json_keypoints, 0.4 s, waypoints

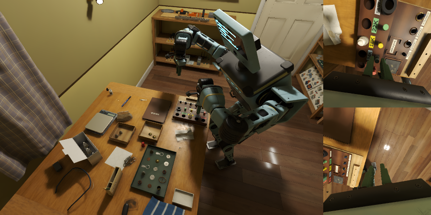R 443 -266 162, 0 -1 -100, 1 -100 1, 19. L 399 32 66, 2 1 -100, -53 -85 -2, 19. Base. Camera 806 665 843, -17 -67 -72, -97 25 0
{"right": {"points": [442.3, -265.3, 282.1, 442.4, -246.5, 162.0, 442.8, -285.4, 162.2]}, "left": {"points": [396.4, 31.0, 185.8, 389.0, 16.0, 65.4, 409.6, 48.7, 66.3]}, "base": [0.0, 0.0, 0.000]}

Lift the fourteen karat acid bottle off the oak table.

{"right": {"points": [441.9, -265.1, 282.4, 442.1, -246.3, 162.3, 442.5, -285.2, 162.5]}, "left": {"points": [401.4, 58.2, 224.2, 395.0, 42.2, 103.8, 412.7, 76.6, 104.5]}, "base": [0.1, 0.1, 0.000]}
